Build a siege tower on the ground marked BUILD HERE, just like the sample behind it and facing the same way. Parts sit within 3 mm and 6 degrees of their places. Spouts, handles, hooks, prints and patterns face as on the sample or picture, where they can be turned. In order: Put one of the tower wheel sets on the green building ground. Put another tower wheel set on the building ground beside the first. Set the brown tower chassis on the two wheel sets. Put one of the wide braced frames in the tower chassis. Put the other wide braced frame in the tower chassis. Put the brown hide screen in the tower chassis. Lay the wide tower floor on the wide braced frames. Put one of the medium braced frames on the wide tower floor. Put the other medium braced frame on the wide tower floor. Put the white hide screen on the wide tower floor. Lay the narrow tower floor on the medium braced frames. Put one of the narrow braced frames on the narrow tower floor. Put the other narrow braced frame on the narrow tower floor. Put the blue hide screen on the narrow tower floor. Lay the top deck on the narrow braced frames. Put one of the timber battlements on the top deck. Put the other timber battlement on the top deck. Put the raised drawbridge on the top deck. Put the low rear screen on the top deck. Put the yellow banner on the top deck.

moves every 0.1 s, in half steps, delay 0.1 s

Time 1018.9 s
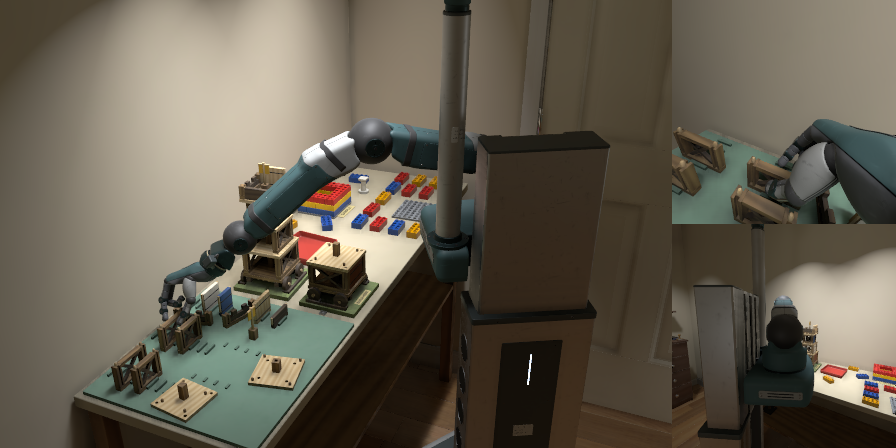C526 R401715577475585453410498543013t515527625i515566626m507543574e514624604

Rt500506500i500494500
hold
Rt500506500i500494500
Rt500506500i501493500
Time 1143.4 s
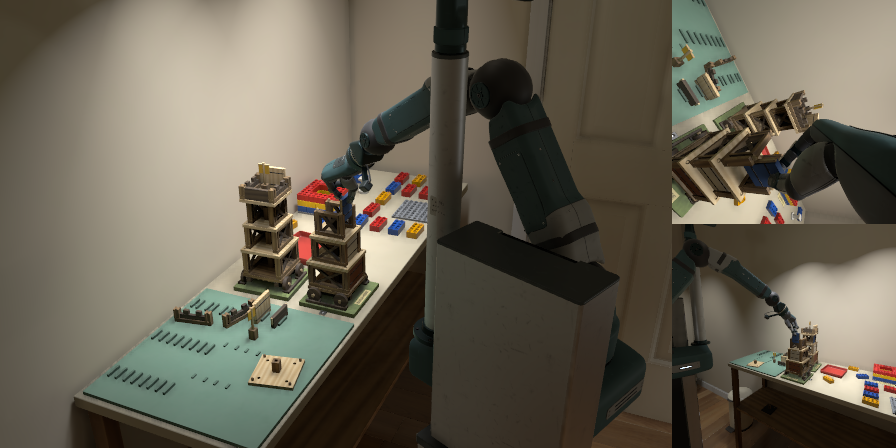C526 R499664620517589542409497541000t516535624i516555626m506545563e563576525

R501536502498502501500
R502530499
R502520499
R500510500
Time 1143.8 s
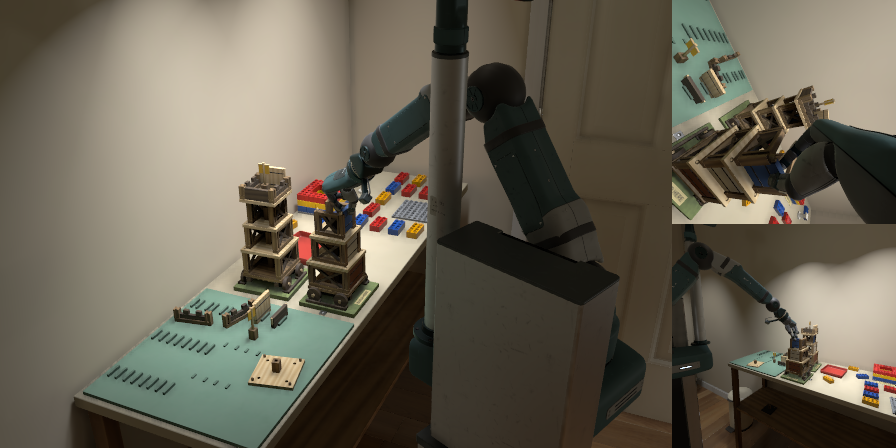C526 R499671620517590541410498543000t516535624i516555626m506545563e561578527

hold
hold
hold
R501502497
R500504496503498501500
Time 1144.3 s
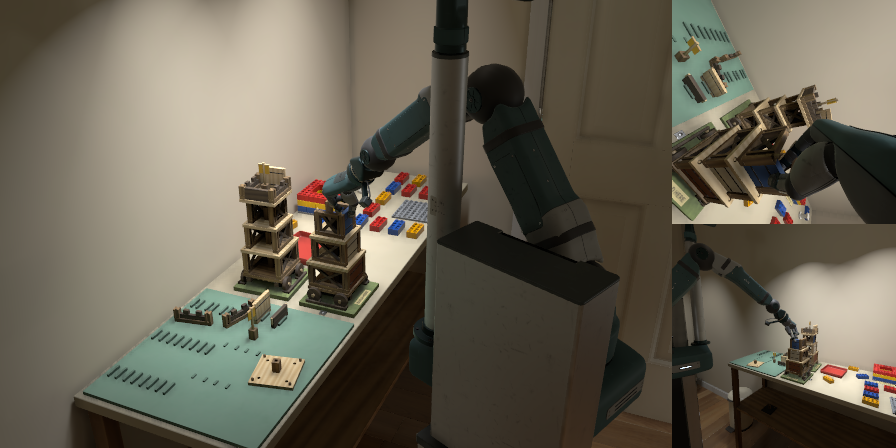C526 R499673620517590541410497543000t516535624i516555626m506545563e561579528

hold
hold
R499502498
hold
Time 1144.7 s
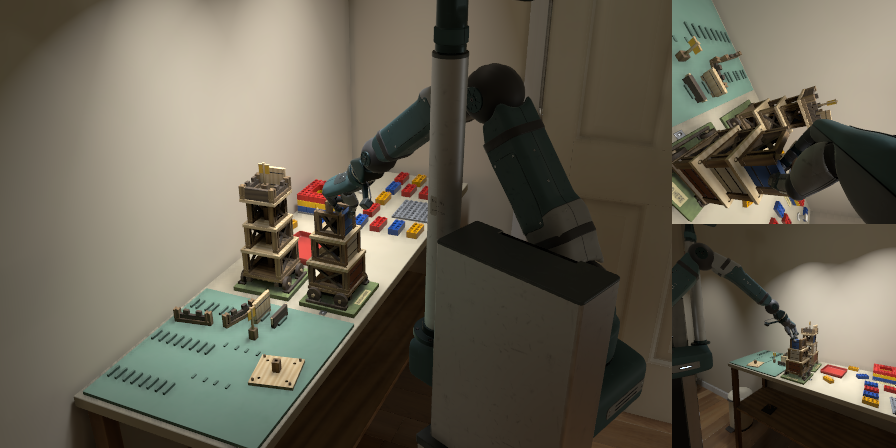C526 R499673620516589542409497542000t515536624i516555626m506545563e561579527

Rt502507498i501493497
Rt500502499i500498499
Rt500499500i500501500
Rt500497500i500503500
Rt500495500i499505500
Rt500488500i499514499m500501503
Rt500492500i499511500m500499504
